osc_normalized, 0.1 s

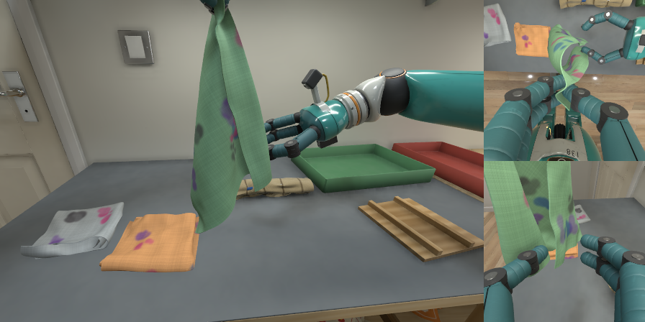R 519 -57 178, -4 93 -37, 100 5 1, 38, tips 0 -28 146, 12 27 147, -12 27 147. L 466 3 374, 0 -1 -100, 1 -100 1, 0, tips 0 5 146, 12 -3 147, -12 -6 148. Base. Head -4 24. Camera 200 -6 296, 91 -6 -41, -7 -100 0

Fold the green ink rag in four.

[0.000, 0.000, 0.000, 0.000, 0.000, 0.000, 0.40, 0.000, 0.000, 0.000, 0.000, 0.000, 0.000, 0.000, 0.000, 0.000, 0.000, 0.000, 0.000, 0.000, 0.000, 0.000, 1.00, 0.000, 0.000, 0.000, 0.000, 0.000, 0.000, 0.000, 0.000, 0.000, 0.000, 0.000, 0.000, 0.000, 0.000]
